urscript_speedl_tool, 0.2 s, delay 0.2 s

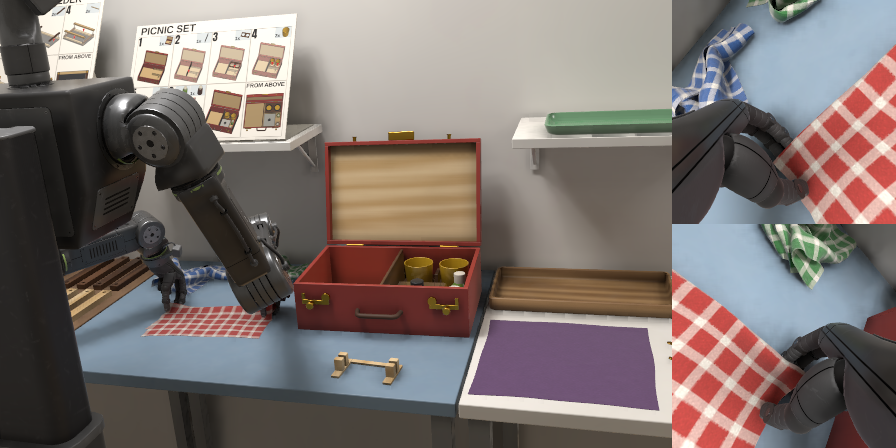R -206 651 1512, -10 95 -29, 29 31 91, 29, tips 13 18 104, 20 60 105, 5 60 105, -8 34 56, -18 33 50. L -433 651 1588, -9 95 -29, -30 -30 -91, 30, tips 12 -18 105, 20 -60 105, 5 -61 105, -8 -34 55, -18 -33 50. Base. Camera 1468, -2 29 96, 100 8 0

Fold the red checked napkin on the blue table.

speedl(in_tool([0.000, 0.010, -0.016, 0.00, 0.00, 0.00]), a=5) # right
rq_move(149) # right
set_thumb([0.000, 0.000, 0.000]) # right
set_index([0.006, 0.004, 0.001]) # right
set_middle([0.000, 0.000, 0.000]) # right
set_ring([0.000, 0.000, 0.000]) # right
set_little([0.000, 0.000, 0.000]) # right
speedl(in_tool([0.005, -0.012, -0.013, 0.00, 0.00, 0.00]), a=5) # left
rq_move(154) # left
set_thumb([0.000, 0.000, 0.000]) # left
set_index([0.000, 0.000, 0.000]) # left
set_middle([0.000, 0.000, 0.000]) # left
set_ring([0.000, 0.000, 0.000]) # left
set_little([0.000, 0.000, 0.000]) # left
set_base([0.000, 0.000, 0.00])
